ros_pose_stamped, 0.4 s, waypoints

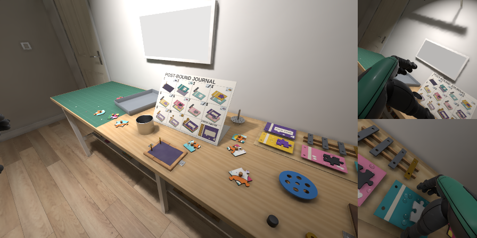R 585 -615 44, -1 0 -100, 85 -53 -1, 96, tips 15 -9 124, 21 101 126, 4 103 125, -12 103 122, -28 102 103. L 363 393 286, 69 -71 -14, -69 -60 -41, 96, tips 15 12 123, 21 -106 124, 4 -106 125, -13 -107 122, -28 -104 102. Base. Head 8 17. Camera 206 13 452, 85 13 -52, 13 -99 -3
right_pose: {position: {x: 0.5847, y: -0.6149, z: 0.0435}, orientation: {x: -0.873, y: -0.487, z: 0.003, w: 0.003}}
right_gripper: {position: 0.0957}
right_thumb: {thumb_x: 0.0153, thumb_y: -0.0086, thumb_z: 0.1239}
right_index: {index_x: 0.0210, index_y: 0.1013, index_z: 0.1257}
right_middle: {middle_x: 0.0040, middle_y: 0.1028, middle_z: 0.1253}
right_ring: {ring_x: -0.0125, ring_y: 0.1030, ring_z: 0.1217}
right_little: {little_x: -0.0280, little_y: 0.1020, little_z: 0.1034}
left_pose: {position: {x: 0.3634, y: 0.3931, z: 0.2861}, orientation: {x: 0.619, y: -0.433, z: 0.644, w: 0.119}}
left_gripper: {position: 0.0960}
left_thumb: {thumb_x: 0.0150, thumb_y: 0.0120, thumb_z: 0.1231}
left_index: {index_x: 0.0211, index_y: -0.1056, index_z: 0.1242}
left_middle: {middle_x: 0.0040, middle_y: -0.1062, middle_z: 0.1253}
left_ring: {ring_x: -0.0126, ring_y: -0.1069, ring_z: 0.1215}
left_little: {little_x: -0.0281, little_y: -0.1044, little_z: 0.1022}
base: {forward: 0.0000, left: 0.0000, turn_left: 0.000}
head: {pan: 0.135, tilt: 0.296}

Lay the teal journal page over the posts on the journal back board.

right_pose: {position: {x: 0.5858, y: -0.6129, z: 0.0230}, orientation: {x: -0.875, y: -0.484, z: 0.003, w: 0.002}}
right_gripper: {position: 0.0954}
right_thumb: {thumb_x: 0.0151, thumb_y: -0.0089, thumb_z: 0.1246}
right_index: {index_x: 0.0210, index_y: 0.1028, index_z: 0.1255}
right_middle: {middle_x: 0.0040, middle_y: 0.1022, middle_z: 0.1253}
right_ring: {ring_x: -0.0125, ring_y: 0.1032, ring_z: 0.1216}
right_little: {little_x: -0.0281, little_y: 0.1024, little_z: 0.1032}
left_pose: {position: {x: 0.3641, y: 0.3926, z: 0.2863}, orientation: {x: 0.618, y: -0.433, z: 0.645, w: 0.119}}
base: {forward: -0.0002, left: -0.0003, turn_left: 0.000}
